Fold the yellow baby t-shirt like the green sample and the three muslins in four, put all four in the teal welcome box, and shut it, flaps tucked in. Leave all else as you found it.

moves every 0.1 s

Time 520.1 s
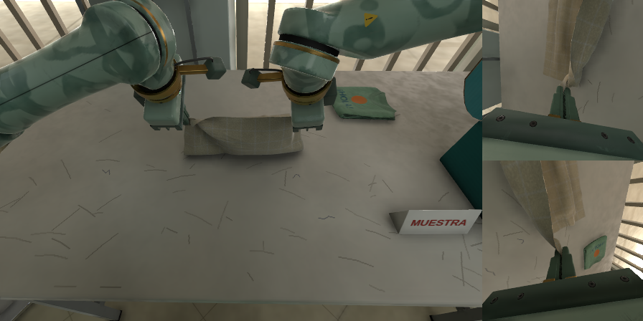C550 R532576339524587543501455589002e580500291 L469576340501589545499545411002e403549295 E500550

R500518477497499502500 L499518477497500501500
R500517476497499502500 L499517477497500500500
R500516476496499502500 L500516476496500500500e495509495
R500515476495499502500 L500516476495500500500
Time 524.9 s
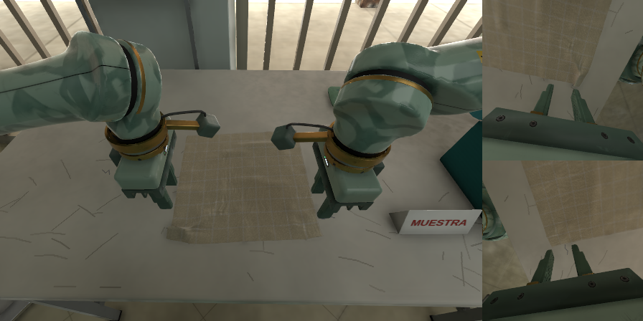C550 R533585299499600502499498600036e601509285 L467584303500600502501502400038e397543292 E500550

R499497524499499500503 L500499516500499500500
R499497528 L500499518499499500500
R499498532500499499500e490498506 L500499519
R498499535499499499500e486498508 L500499520500499500500
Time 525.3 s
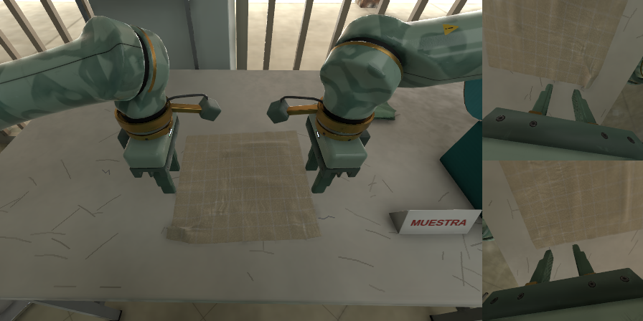C550 R533584311500600501497499600039e598509287 L467584311500600500502500400038e399543293 E500550

R498499535499499500500 L500499521500499500500
R499499529 L500499518
R499499521 L500499512
R499499510 L500499505500500500500
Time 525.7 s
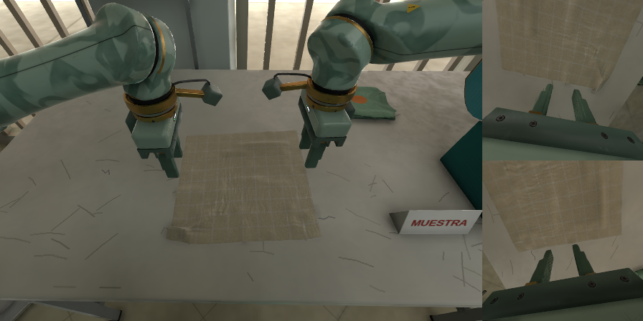C550 R532584324500600499497501600039e593510290 L467584319500600500503500400038e401543294 E500550

hold
R500499500
hold
R500500500 L500500500
R500504500 L501504501
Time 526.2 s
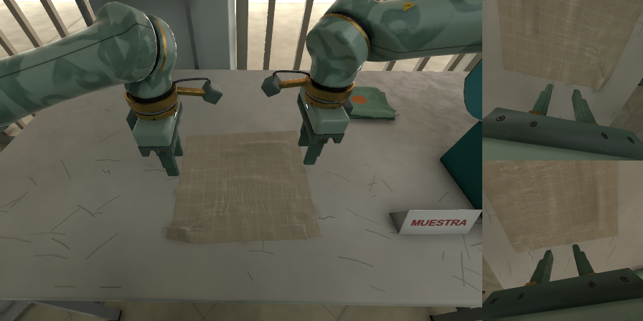C550 R532584325500600500497500600039e592510290 L467584319500600500503500400038e401543295 E500550

R501509500 L502509502500499500500
R501514500 L502514503
R501517500 L502516503501499499500
R500516500 L502516503
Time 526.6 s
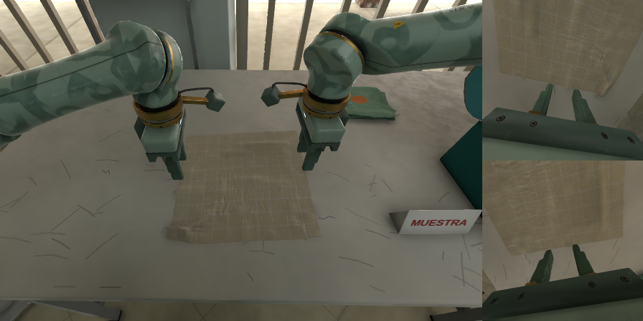C550 R532590325500600500497500600039e592513292 L468590321500600500505500400038e402548294 E500550

R500515500500501500500 L502515503e503516498
R501513500 L501514501
R501513500 L501513500
R500511499 L500511500
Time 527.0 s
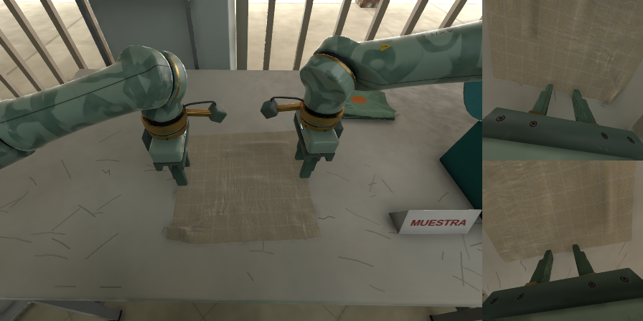C550 R533596326500600500498500600039e592517293 L468596322500600500505500400038e403554294 E500550

R500510499 L500510499
R500509500 L500509499
R500508500 L500508500
R500506499 L500505500
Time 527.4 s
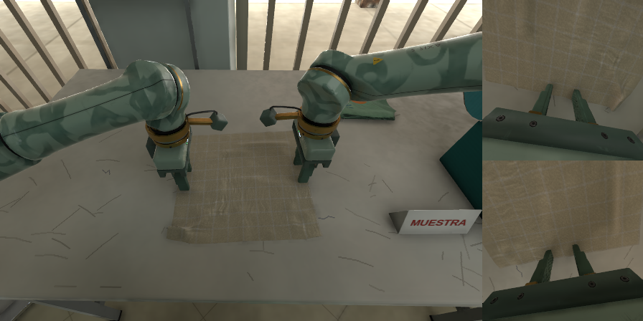C550 R533601326500600500498500600039e592519294 L468601322500600500505500400038e403557293 E500550

R500503499 L500503499
R499501499
hold
hold
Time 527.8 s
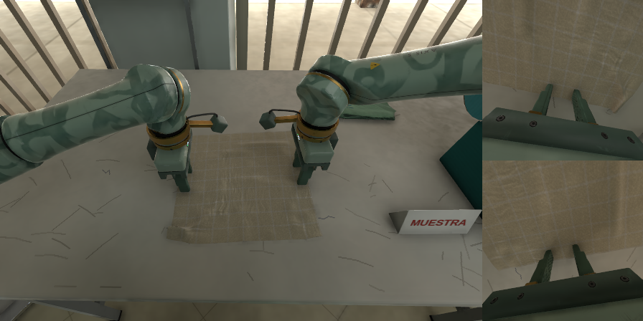C550 R532602325500600500498500600039e591520294 L468602322500600500505500400038e403558293 E500550

hold
R500500500 L500500500
R500501500 L500502500
R500503499 L500503499500499500500
R500503499 L500502499
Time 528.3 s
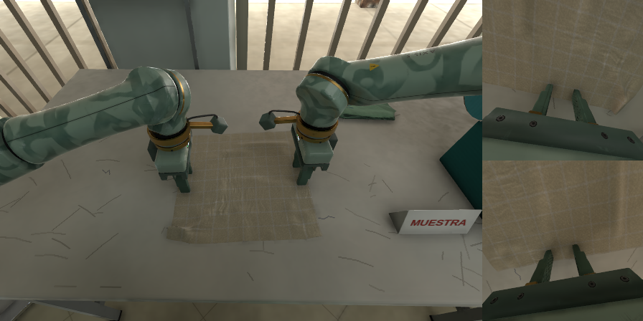C550 R532602326500600500498500600039e591521294 L468602322500600500506500400038e403558293 E500550

R501504499 L500502500
L500503500
hold
R500503500
R500503500500500500490 L500502500500500500490
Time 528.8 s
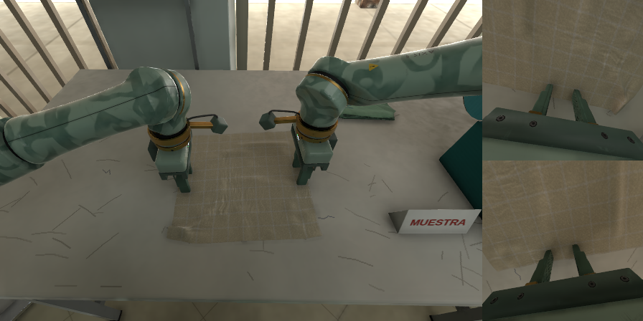C550 R532602326500600500498500600039e591521295 L468603322500600500506500400038e403558293 E500550

R500503499500500500490 L500502500500500500490
R501503499500500500497 L500503500501500500493
R501503500500500500504 L500502500501500500504
R500503500500500500490 L500503499500500500493
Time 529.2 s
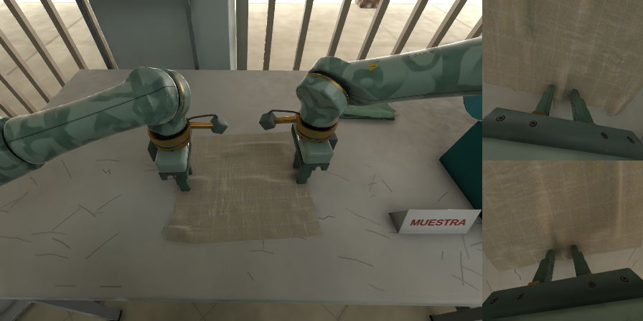C550 R533602326500600500498500600033e591521295 L468602322500600501506501400032e403558293 E500550

R500503499500500500490 L500502499500500500490
R500503499500500500490 L500502500
R501503500500500500503
L500503500500500500492
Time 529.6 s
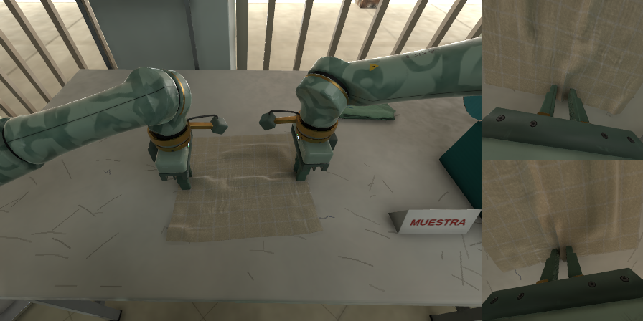C550 R533602326500600500498500600024e591521295 L468603322500600501506500400015e403558293 E500550

hold
R500504499500500500490
R500503499500500500490 L500502500
R500503500500500500491
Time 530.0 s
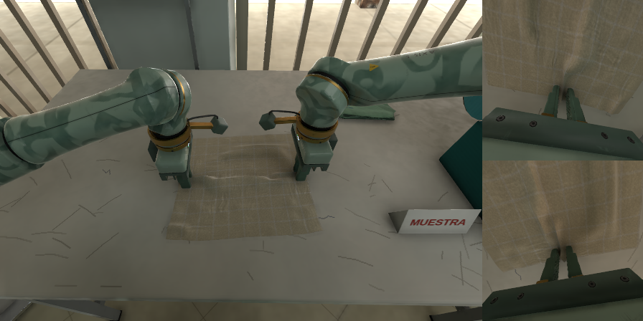C550 R532602326500600500498500600015e591521295 L468603322500600500506500400015e403558293 E500550

hold
L500503500500500500494
hold
R501504500
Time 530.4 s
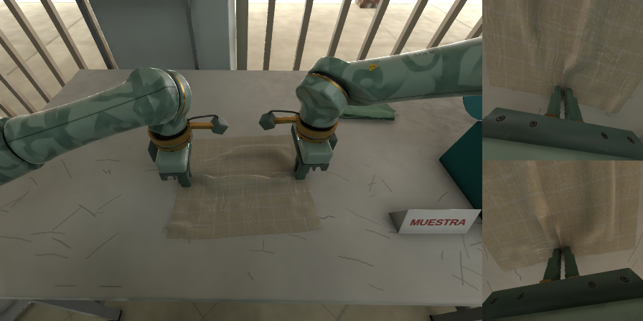C550 R532602326500600500498500600009e591521295 L468603322500600500506500400009e403558293 E500550

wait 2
R501503500500500500504
hold
L500502501500500500504
R500503499500500500497
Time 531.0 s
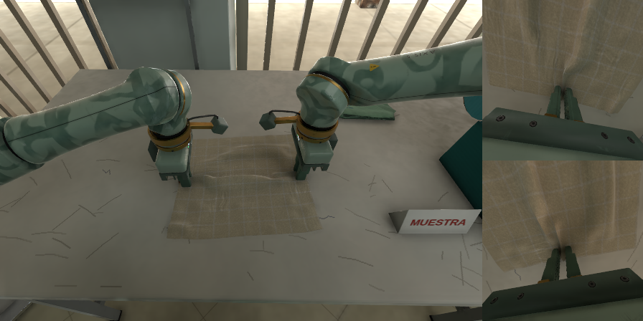C550 R533602326500600500498500600013e592521295 L468603322500600500506500400010e403558293 E500550

hold
L500502499500500500497
hold
hold
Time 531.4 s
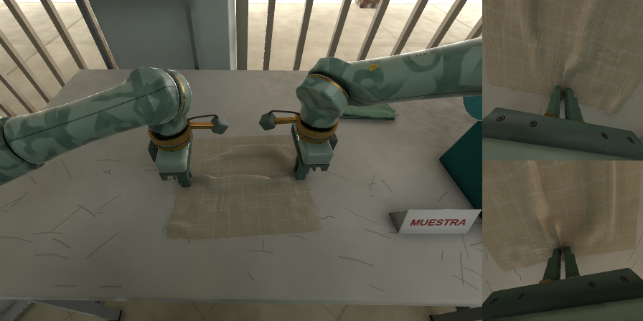C550 R532602326500600500498500600010e591521294 L468603322500600500506500400010e403558293 E500550

R501503500500500500495 L500502500500500500495
R501503500500500500495 L500502500500500500495
hold
hold
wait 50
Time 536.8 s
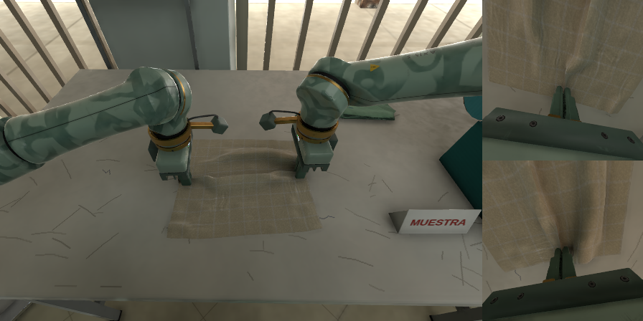C550 R532602326500600500498500600002e592521294 L468603322500600500506501400002e403558293 E500550

R500498500 L500497500501501500500
R500493500501501500500 L499492500
R500487500502501500500 L499487501501502500500
R500483500502501500500 L499484501502502500500
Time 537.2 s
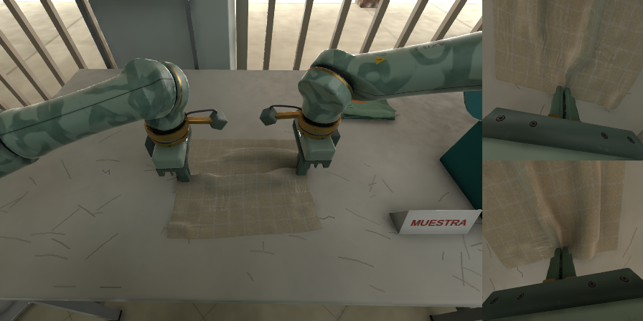C550 R532598326500600502499498600002e592519294 L468598322500600502503502400002e403556293 E500550

R499483500502501500500 L499482503503502500500
R499483501502501500500 L499482503502503500500
R499482502502501500500 L499482504502503500500
R499481502503501500500 L499482504502502500500
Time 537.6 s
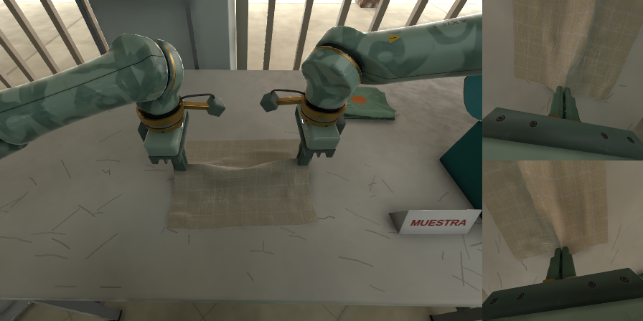C550 R532591326500600505500495600002e593515292 L467591324500600506500506400002e402551294 E500550

R499481501503501500500 L499480505503501500500
R499479502504501500500 L499479505504501500500
R499477504504501499500 L498477506505501500500
R499475505505500499500 L498476507505500500500e499488501
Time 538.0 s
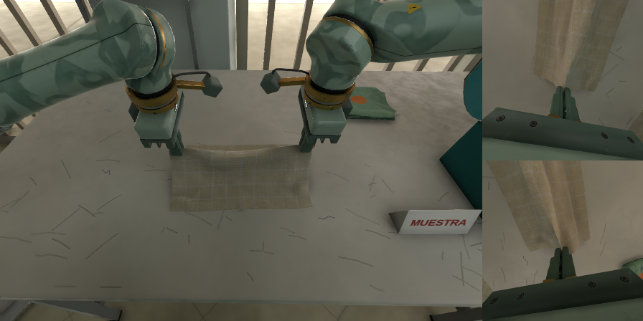C550 R532581328501599511502489599002e593509290 L467581327500599512498512401002e401544295 E500550

R498475506505500500500 L498475509505500500500e501488502
R498475507505500500500 L499475510505500500500e501487502
R498476509506500500500 L499476510505500500500
R498478509506500500500 L498477511506500500500
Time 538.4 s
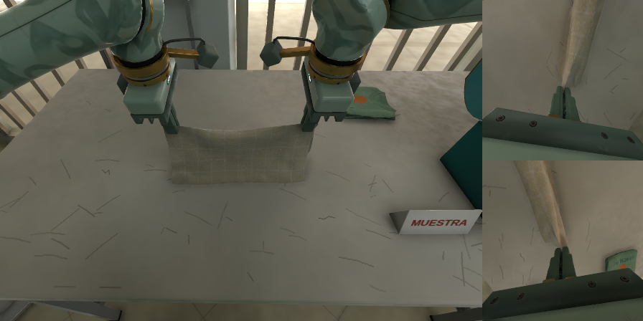C550 R531570331500598520501480598002e593504287 L466570331501598519498519402002e402539295 E500550

R499481509505500500500 L499481512506500500500
R499484511505500500500 L499485512506500500500
R499487513506500500500 L499487513506500500500
R499488514507500500500 L499488515506500500500
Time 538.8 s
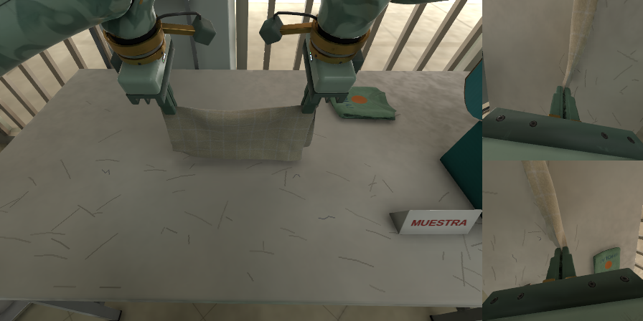C550 R530564337500596528501472596002e592501286 L466564337501596528498528404002e403535296 E500550

R499490515506500500500 L499489516506500500500
R499491517506500500500 L500491517507500500500
R499492518506500500500 L500493519507500500500
R499494518506500500500 L499494519506500500500e507509503
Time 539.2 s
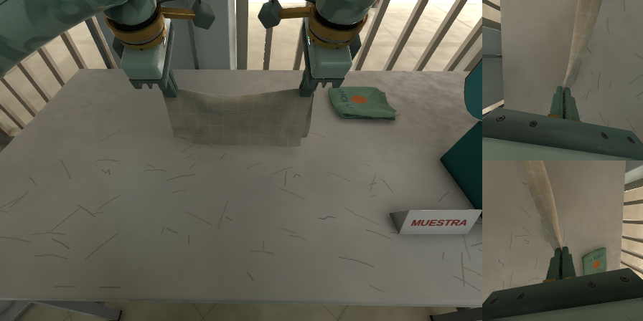C550 R530560344501593536501464593002e590500286 L465560345501593537498537407002e404536296 E500550

R499496515505500500500 L500495515505500500500
R500498511504500500500 L500497511504500500500
R500499505
R500499501 L500499501
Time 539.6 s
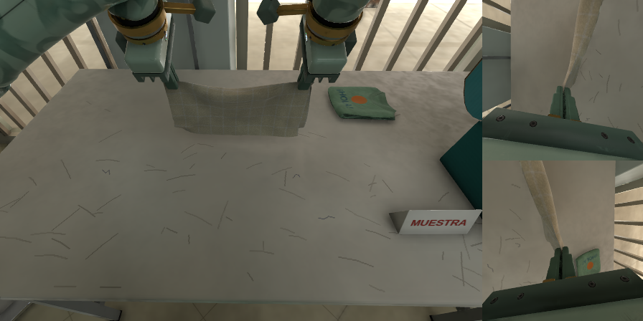C550 R530560349501592540501460592002e589500287 L465559349501591540498540409002e406539297 E500550

hold
hold
hold
L500500499
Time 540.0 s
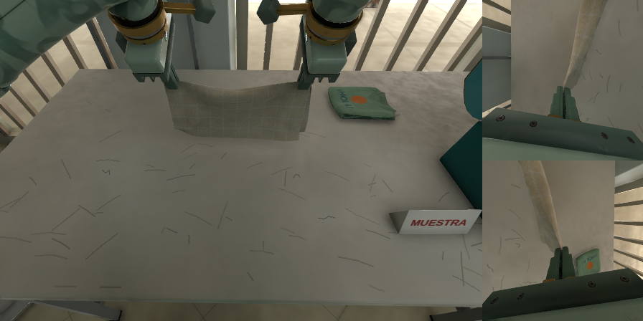C550 R530560349501592540501460592002e589500287 L465559349501591541498541409002e406539297 E500550

hold
hold
hold
hold
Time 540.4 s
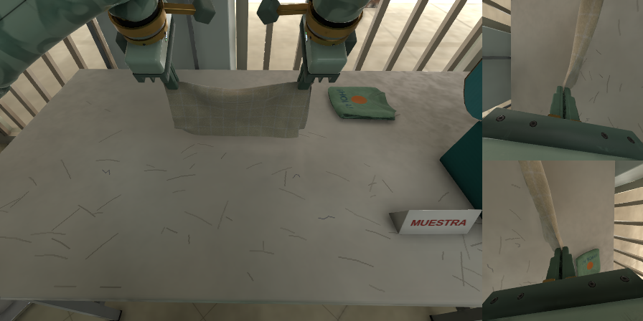C550 R530560349501592540501460592002e589500287 L465560349501591541498541409002e406539297 E500550

R500503499501500500500 L500503499
R501507499 L500507499501500499500
R501511498501500500500 L500512498
R501514497502500500500 L499514497502499500500
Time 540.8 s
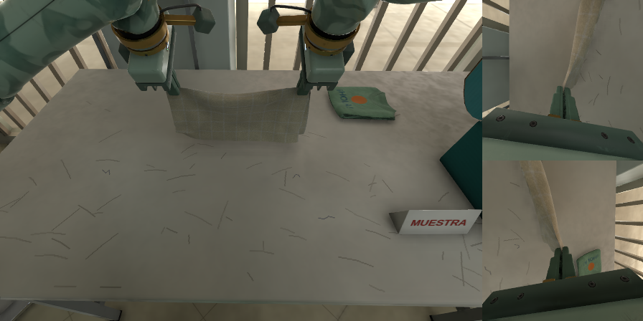C550 R530564348501591542501458591002e590502288 L465564349501591542499542409002e406542297 E500550

R501516496502500500500 L499516496
R501516495502500500500 L500517495502500500500
R501516494 L500518494
R500517491 L500518491500500500500
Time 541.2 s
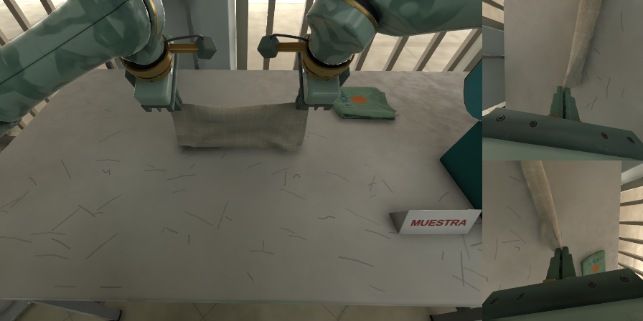C550 R531571346501590544501456590002e591505289 L465571347501590544499544410002e404547295 E500550

R500519487499500500500 L500518487499500500500
R500519484 L500519484498500500500
R500519481499500500500 L500519481
R500519479498500500500 L500519479499500500500
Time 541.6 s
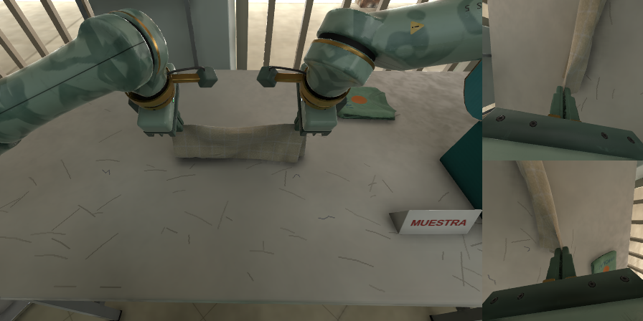C550 R530580339501591542501458591002e593508289 L465580340501591542499542409002e401551293 E500550

R500518479 L499518478498500500500e493512493
R500517479498500500500 L500517478
R500515479498500500500e503502500 L500515479498500500500
R500514479498500500500e502501500 L500515480497500500500
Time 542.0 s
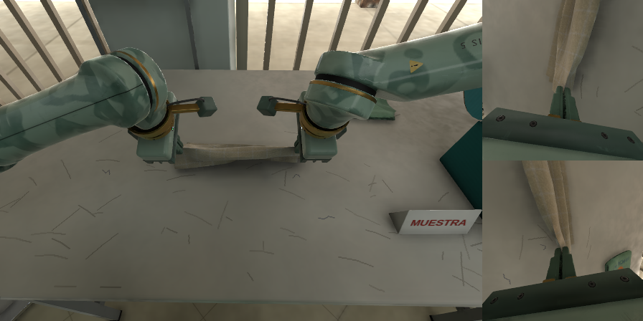C550 R530587330501592540501460592002e594510290 L465587331501592540499540408002e398556290 E500550

R500514479497500500500 L500514479497500500500
R500514479497500500500 L500513479497500500500
R500512480497500500500 L499512479497500500500
R500511480497500500500 L499511479497500500500
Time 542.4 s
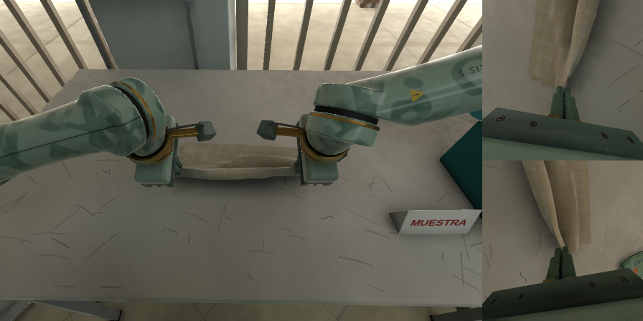C550 R530593321501593536501464593002e594512290 L465593322501593536499536407002e396558288 E500550

R500509481 L500509481497500500500
R500508482498500500500 L500508483
R500507483 L500507483498500500500
R500506484498500500500 L500506484498500500500
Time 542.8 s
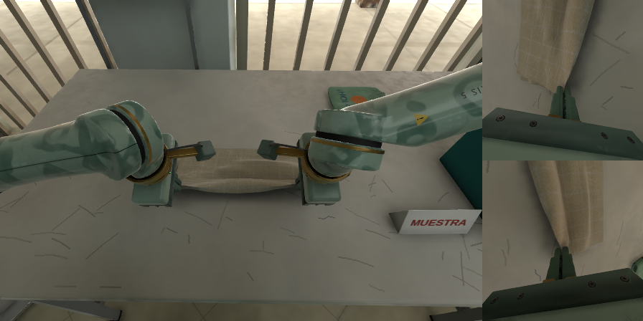C550 R530597314501594534501466594002e595514291 L465597314501594533499533406002e394559287 E500550

R500506484498500500500 L500506485498500500500
R500505485498500500500 L500505485498500500500
R500504486498500500500 L500504485498500500500
R500503487498500500500 L500503487498500500500e500503499
